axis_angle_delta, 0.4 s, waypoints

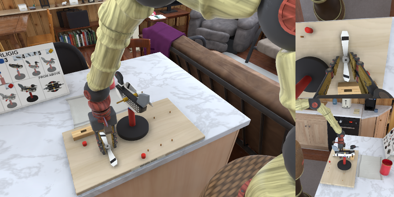R 583 172 41, 0 0 -100, 12 99 0, 36. Base. Camera 31 328 692, 67 -43 -60, -55 -84 -2

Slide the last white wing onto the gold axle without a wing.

position: 0.0 0.0 0.0; rotation: 0.66 -0.75 0.01 0.1; gripper: 0.0
base: 0.0 0.0 0.0
